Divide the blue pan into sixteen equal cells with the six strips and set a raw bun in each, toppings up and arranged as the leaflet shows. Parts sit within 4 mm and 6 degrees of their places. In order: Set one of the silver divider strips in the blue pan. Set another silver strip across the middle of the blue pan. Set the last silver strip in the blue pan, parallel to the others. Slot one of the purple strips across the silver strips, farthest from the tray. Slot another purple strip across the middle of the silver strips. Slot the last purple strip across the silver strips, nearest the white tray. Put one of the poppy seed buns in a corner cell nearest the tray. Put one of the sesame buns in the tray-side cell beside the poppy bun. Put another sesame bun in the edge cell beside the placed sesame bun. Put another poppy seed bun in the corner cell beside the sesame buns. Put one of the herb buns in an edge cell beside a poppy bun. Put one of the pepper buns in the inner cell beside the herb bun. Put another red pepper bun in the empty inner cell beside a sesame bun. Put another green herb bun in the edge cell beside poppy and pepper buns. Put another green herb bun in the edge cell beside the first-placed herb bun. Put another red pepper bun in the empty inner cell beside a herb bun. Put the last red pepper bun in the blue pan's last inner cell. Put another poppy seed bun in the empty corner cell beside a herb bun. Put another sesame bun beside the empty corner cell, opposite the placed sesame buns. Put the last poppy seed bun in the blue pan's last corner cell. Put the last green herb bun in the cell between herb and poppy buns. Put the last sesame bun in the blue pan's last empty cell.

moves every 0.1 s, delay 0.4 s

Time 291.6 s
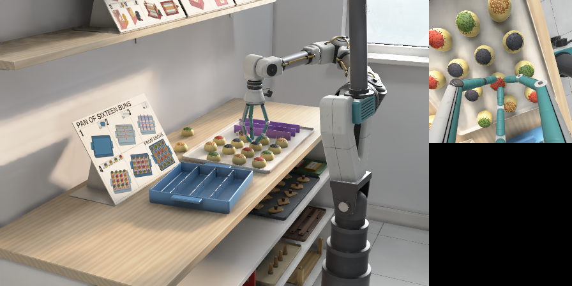C519 R536689809499600499513499401019t500484700i513508700m487508699e624607835

R523499568501522500500
R522499563501521499500
R520499557501519500500
R516499544501515499500
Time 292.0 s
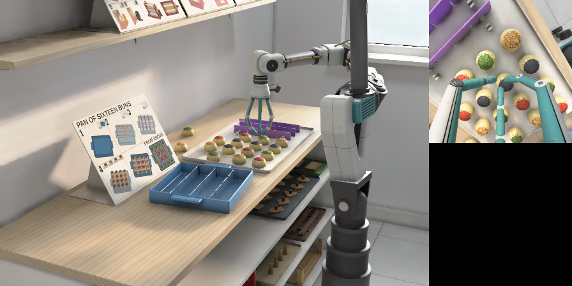C519 R543689828499600499491499400019t500484700i513508700m487508699e636611835

R511499530501510500500
R506498516501506500500
hold
hold
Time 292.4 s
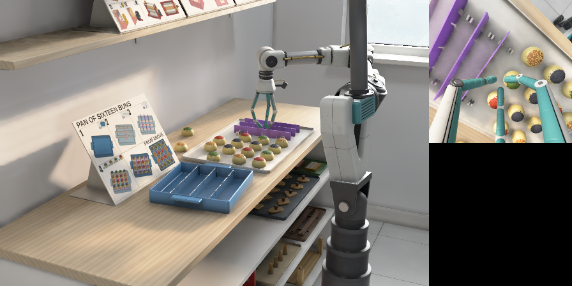C519 R551689853500600499464499407019t500484700i513508700m487508699e641614835

hold
hold
R500503498
R500508499
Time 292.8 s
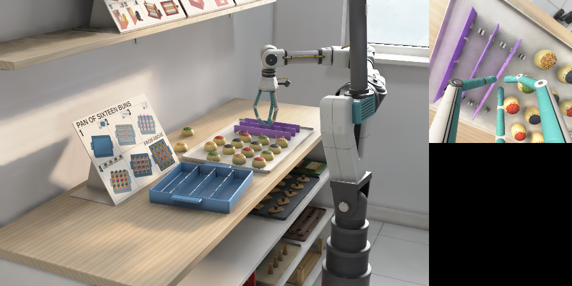C519 R554689861500600500456500410019t500484700i513508700m487508699e642615835

R500515499
R500520499t500504500i497498500m502499500e497504501
R501520498t500506500i496497500m504498500
R500516498t500506500i496497500
R501509498t500506500i495497500m504498500
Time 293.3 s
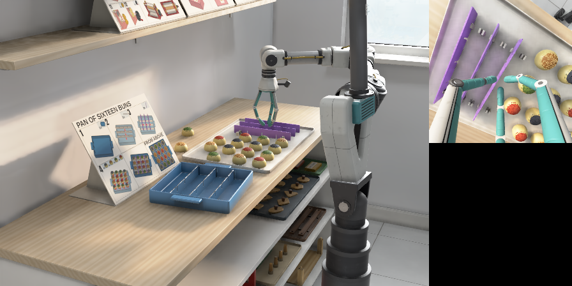C519 R554690861500600500456500410019t500484700i513508700m487508699e642615835

Rt500506500i495497500m504497500
Rt500501499
Rt500500499i500500499m504497500
Ri501500499m504497500
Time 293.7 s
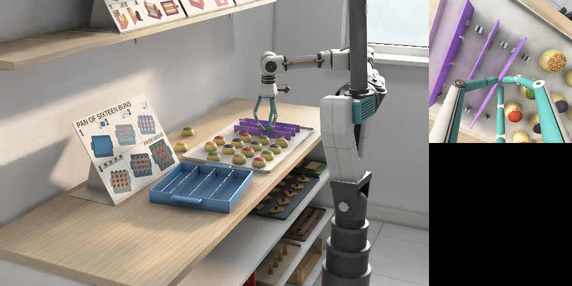C519 R554697861500600500456500410010t500490700i510505700m490506699e642616835

Rm505497500
R500495499t500504498i495496498m504497497
R500489499t500511496i487492495m511493494
R500476499t500516494i479488491m518489490
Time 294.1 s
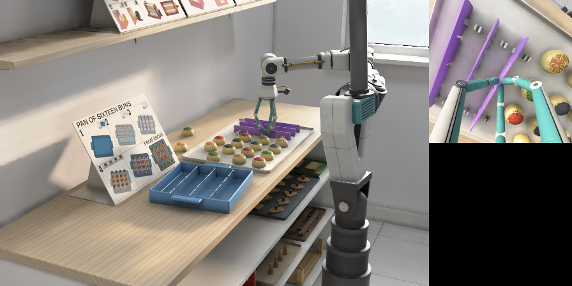C519 R554698861500600500456500410004t500491700i506504700m493505700e642617835

R500461498t500516493i480488490m519488490
R498453493t500516494
R495456485i481488491e496484498
R489467471500499499500e492486499
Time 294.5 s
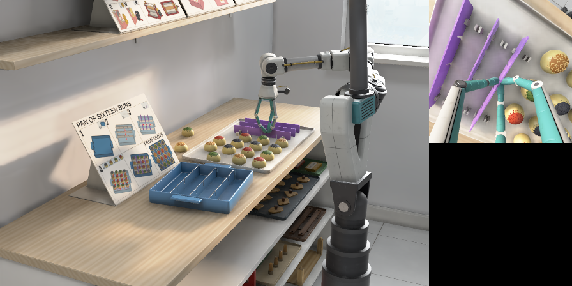C519 R554698861500600500456500410002t500491699i506504699m496504699e642617835

R483481455e490487499
R478491442500498499500
R475497434
R474498431
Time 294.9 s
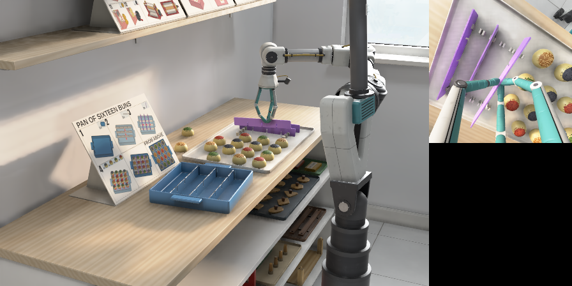C519 R553685860499600500456500410000t500493698i504503698m496503699e642613835

R473499430500499500500e473490500
R473499429e470488499
R473499429499498500500e466484497
R474499429
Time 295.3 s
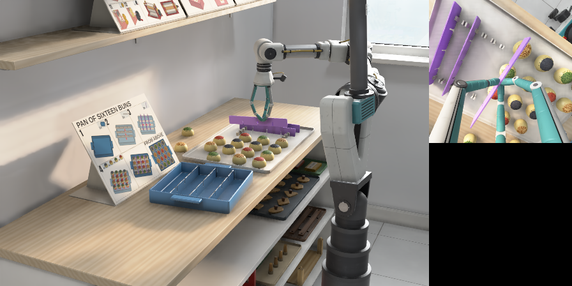C519 R547680844500600501457501410000t500493699i504503698m496503699e638609835

R473499430499498500500
R474499430
R473499430499498501500e455487490
R474499429e454485487
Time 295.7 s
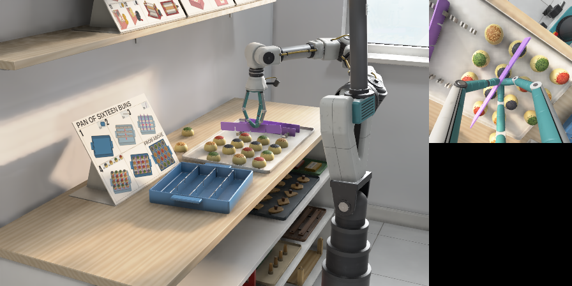C519 R539681825501600501458501409000t500493699i504503698m496503699e628605834

R473499429e450484483
R473499429500499500500e447486480
R473499430500499500500e446488477
R473500430499498500500e445490473
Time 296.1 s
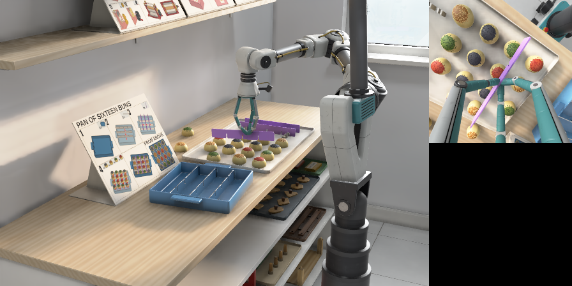C519 R529681799501600501460501408000t500493699i504503698m496503699e613600832

R474499430
R474499429499498501500
R474499429
R473499430500498500500e448496460
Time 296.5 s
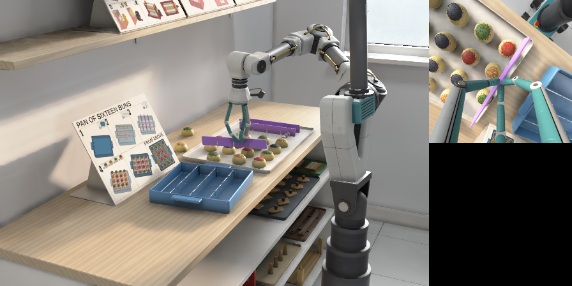C519 R520681777501600501461501408000t500493699i504503698m496503699e595594825

R473500430e450494455
R473499429
R474499429500499501500
R474499429499498501500
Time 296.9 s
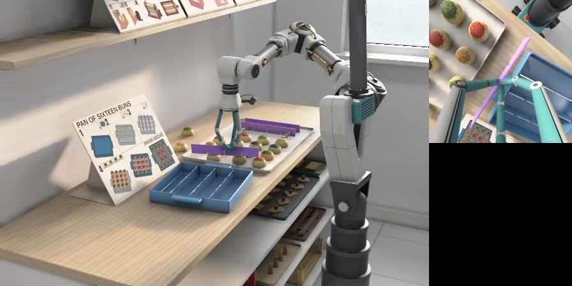C519 R511681754501600500463500407000t500493699i504503698m496503699e577591814

R474500430e460504447
R474500432e464503445
R476499435500499501500
R480499445500499501500
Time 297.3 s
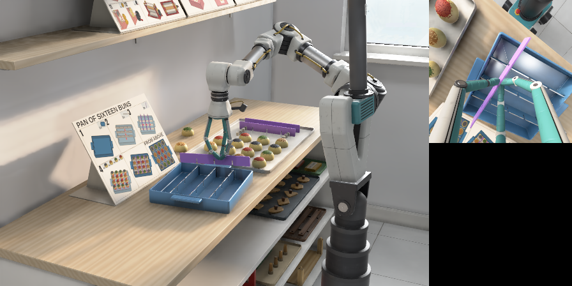C519 R501681732501600501464501407000t500493699i504503698m496503699e560590799

R485499459
R490500474
hold
R499499494
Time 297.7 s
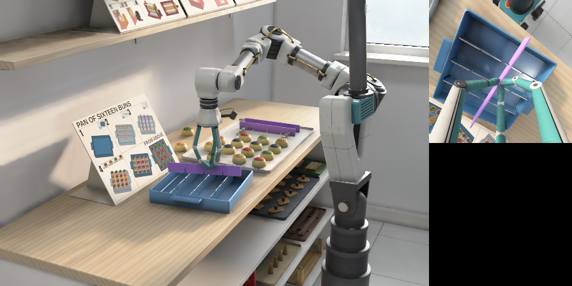C519 R493681710501600500466501406000t500493699i504503698m496503699e547590781

hold
hold
hold
hold
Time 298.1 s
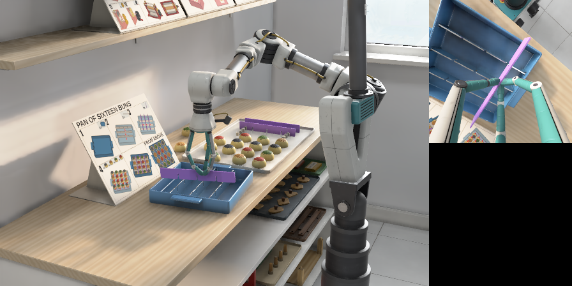C519 R488681699501600500466501406000t500493699i504503698m496503699e542592771

hold
hold
R501500500
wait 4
R501502499499499501500
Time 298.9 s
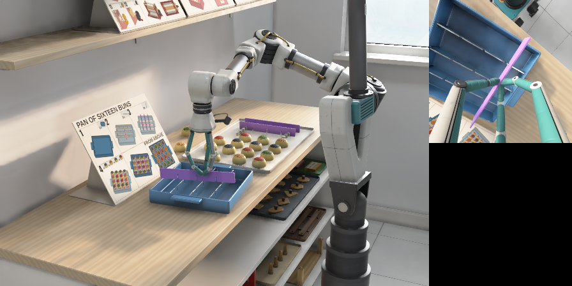C519 R488681699500600500466500406000t500493699i504503698m496503699e542592771

R501506500499499502500
R501510501498498503500
R501511501
R500511501499499502500
R500511500
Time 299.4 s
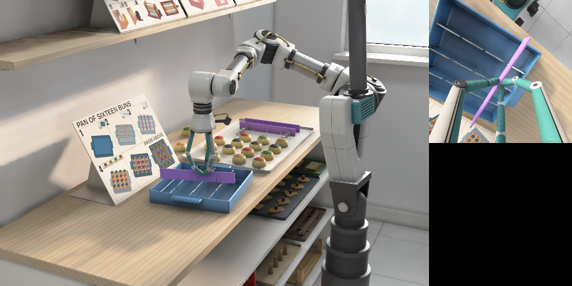C519 R488682699500600500467500406000t500493699i504503698m496503699e542592772

R498510501
R497508500e498504499
R498508500500500501500e498502498
R499509499500500502500
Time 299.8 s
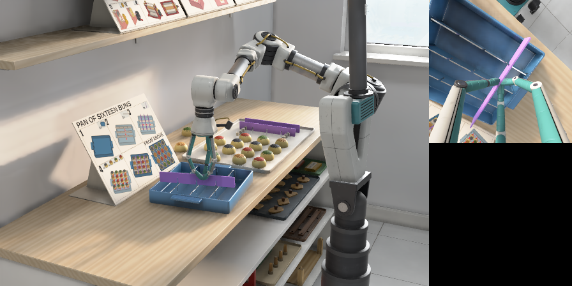C519 R488685700497600498468497405000t500493699i504503698m496503699e543594774

R502512499501500503500
R503514498501500503500
R503516498501500503500
R503517498
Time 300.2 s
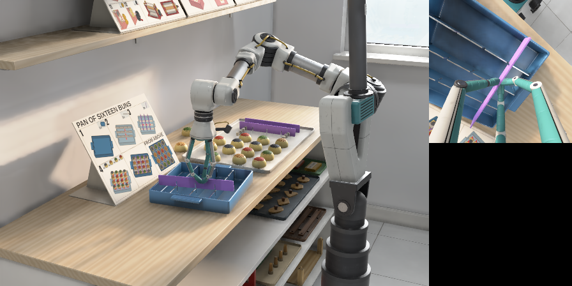C519 R487689700497600498468497405000t500493699i504503698m496503699e542595774

R502516499
R501514499t500511495i486491493m514491493
Rt500504499i495497498m505497498
Rt500499500i501500500m499500500
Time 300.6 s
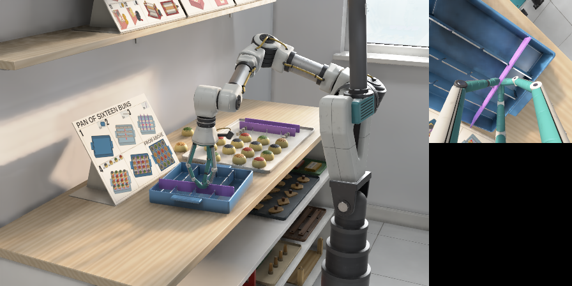C519 R488693700494600499468497405000t500493699i504503699m496503699e542596774

Rt500499500i501501500m499501500
Rt500498500i502501500m498501500
Rt500498500
Rt500496500i505502500m495502500
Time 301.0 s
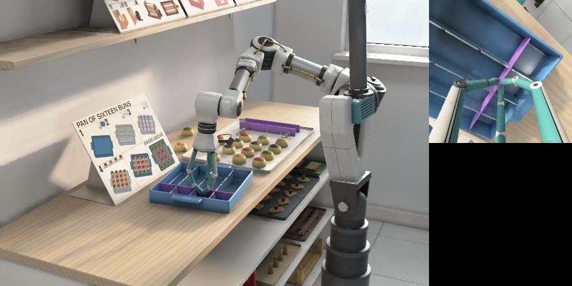C519 R488698700493600499468497405001t500492699i504504699m495504699e541599774

Rt500496500i505502500m495502500
Ri505502500m495502500
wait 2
Rt500500501i501500501
hold
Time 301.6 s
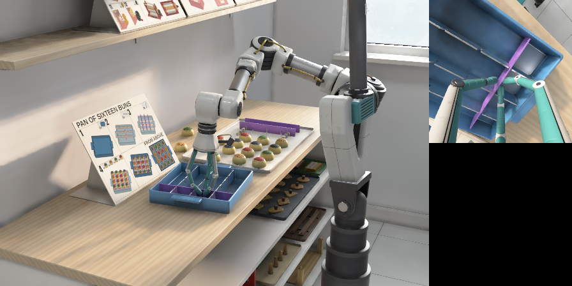C519 R488698700493600499468497405010t500488699i508506699m491506699e541599774

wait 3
R500494498t500499500i501500500m499500501
R501486499
R503476504m499500500e507487505
R506471512e512483512
R512475527e517483523
R517483541
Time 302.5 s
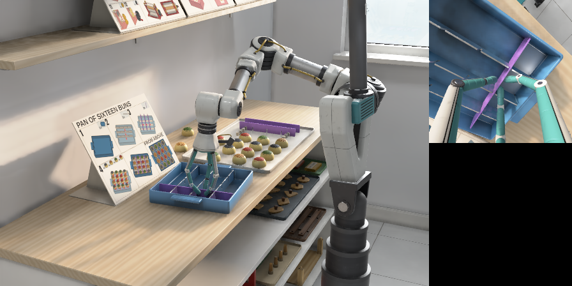C519 R488698700493600499468497405017t500486700i513508700m487508699e541599774

R523492554500501499500
R526497561500502499500
R527500564e536499551
R527500565501502499500e540499550
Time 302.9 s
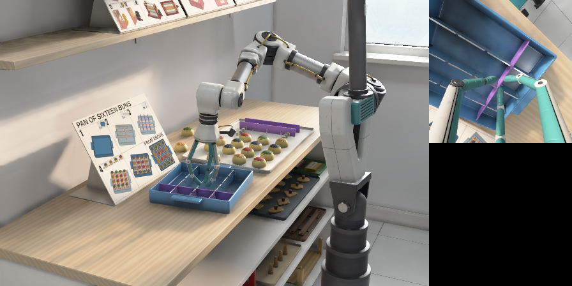C519 R489691702493600499468497405018t500485700i514508700m487508699e544594778

R527500564e542500547
R527500565501502498500e546502547
R527500565e548505545
R527500565e550506542
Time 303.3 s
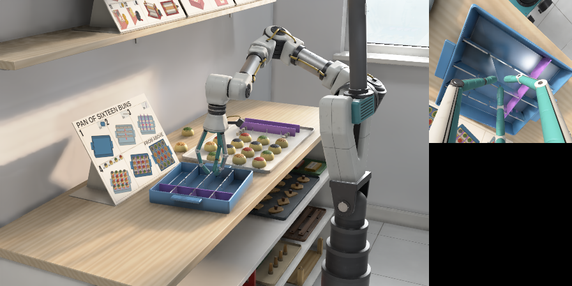C519 R497688722493600499467497406018t500485700i514508700m487508699e555592794

R527499564500501499500e553508540
R528499564501502499500e554508536
R528500565e556509533
R527500565501502498500e554511529
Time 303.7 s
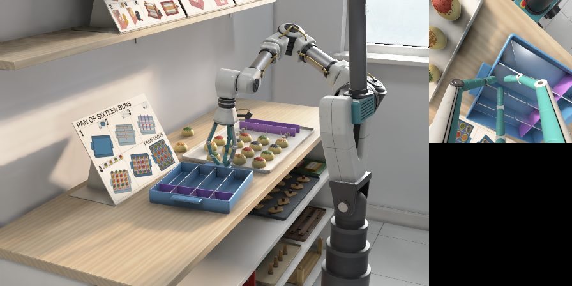C519 R506688744494600499465497406018t500485700i514508700m487508699e570592810

R527500564e555512526
R527499564e555514523
R527499564501501499500e556514520
R527499565501502499500e553514516
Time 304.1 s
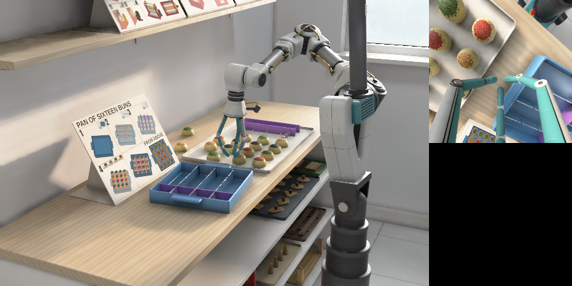C519 R515688765495600499464497407018t500485700i514508700m487508699e588594822

R527500565
R527500565501502499500
R527500565
R527500565501502499500e544517506
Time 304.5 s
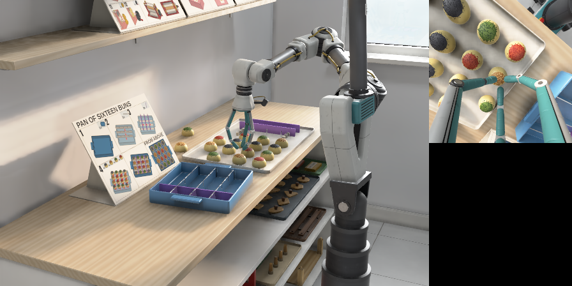C519 R524689787496600499463498407018t500485700i514508700m487508699e606598830

R528500564e538514503
R527499564501502499500e535511501
R527498564
R527499565501501499500
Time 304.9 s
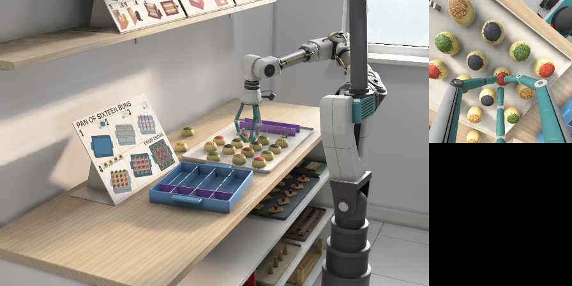C519 R531689806497600499461498408018t500485700i514508700m487508699e622604834

R527499565501501498500
R527499565501502498500
R527499565e516508499
R527499564501502499500e512505499
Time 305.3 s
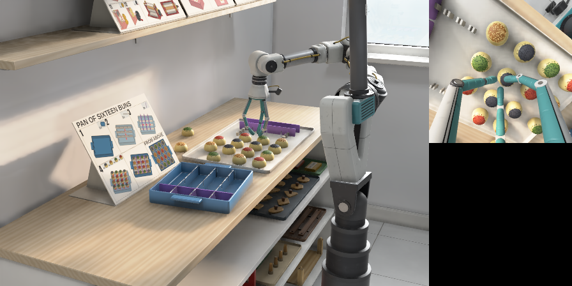C519 R540689827497600499459498409018t500485700i514508700m487508699e635608835

R526499561
R523499555
R518499543501501499500
R513499529
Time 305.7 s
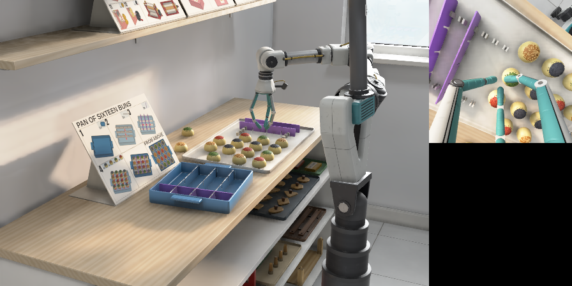C519 R550689852499600499458499409018t500485700i514508700m487508699e641612835

R508498515
hold
hold
R500498499
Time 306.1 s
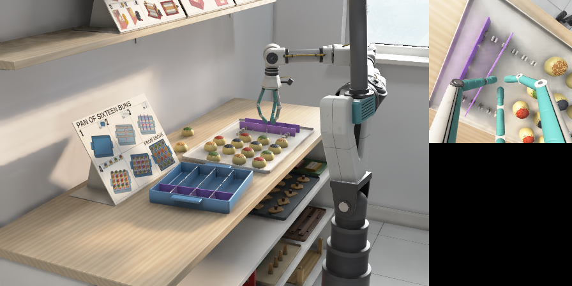C519 R558690871500600499457499410018t500485700i514508700m487508699e643613834

hold
hold
R500503498
R501508498
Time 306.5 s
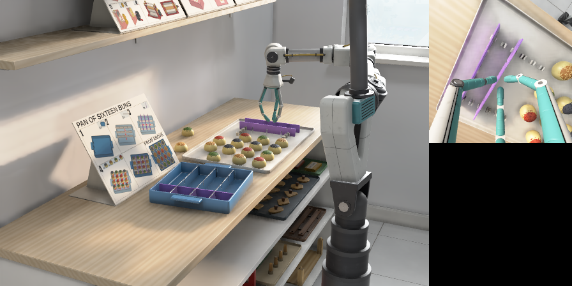C519 R560690875500600500456500410018t500485700i514508700m487508699e643614834

R501515498
R501519498t500504500i497498500m502499500
R500519498t500506500i495497500m504498500
R500515499t500506500i495497500
R500509499t500506500i495497500m504498500
Rt500506500i495497500m504498500
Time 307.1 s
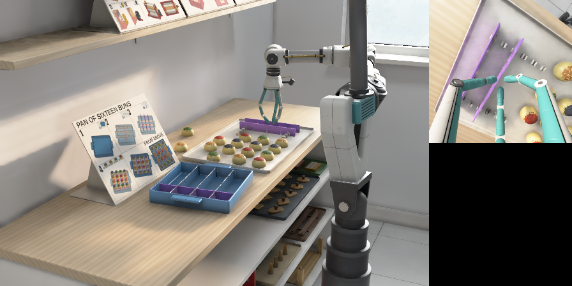C519 R560692875500600500456500410018t500485700i514508700m487508699e643614835

Rt500501499i495497499m504498500
Rt500500499i495496499m504497500
Rm505497500
Rt500502499i498498499m501499499
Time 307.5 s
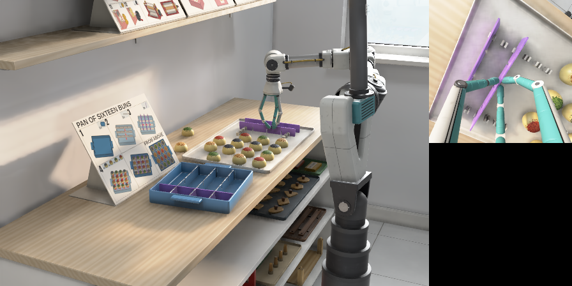C519 R560698875500600500456500410007t500491700i508505700m491506699e643616835

Rt500509497i491495496m508495496
Rt500515494i484490492m515491492
R500498498t500518493i479487489m520488490
R500498497
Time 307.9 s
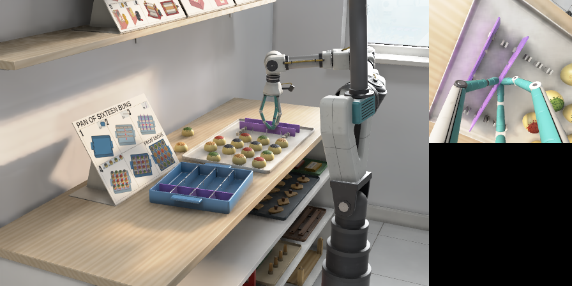C519 R560698875500600500456500410003t500490700i505504700m494504700e643616835

hold
hold
hold
R500492498e499495499
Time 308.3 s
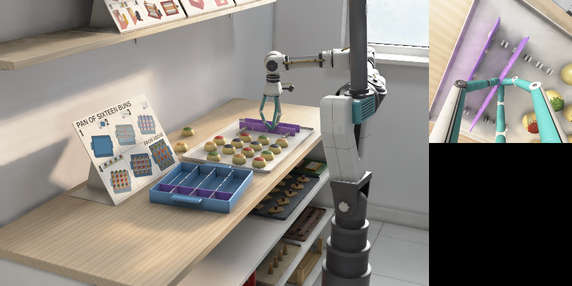C519 R560698875500600500456500410000t500493699i504503699m495504699e643616835

R500483498
R500467498
R500456496
R497454490
